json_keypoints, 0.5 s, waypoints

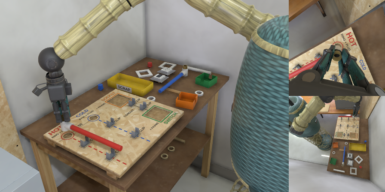R 779 233 140, 0 0 -100, 68 -73 0, 22. Base. Camera 10 809 739, 48 -72 -50, -84 -54 -3
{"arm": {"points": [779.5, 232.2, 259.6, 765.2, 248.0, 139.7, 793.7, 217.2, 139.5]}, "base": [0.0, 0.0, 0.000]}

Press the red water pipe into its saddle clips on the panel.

{"arm": {"points": [779.1, 231.7, 253.6, 772.2, 240.4, 133.6, 786.7, 224.8, 133.6]}}
